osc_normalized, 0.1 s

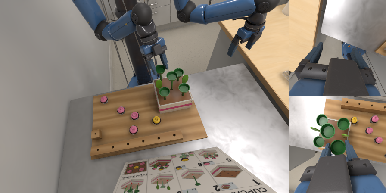R 449 97 216, 44 16 -88, 35 -94 0, 47. L 376 513 146, 0 0 -100, 21 -98 0, 94. Base. Camera 860 35 697, -52 -5 -86, 15 98 -15

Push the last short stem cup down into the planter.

[0.000, 0.000, -0.038, 0.000, 0.000, 0.000, 0.04, 0.000, 0.000, 0.000, 0.000, 0.000, 0.000, -1.00, 0.000, 0.000, 0.000]
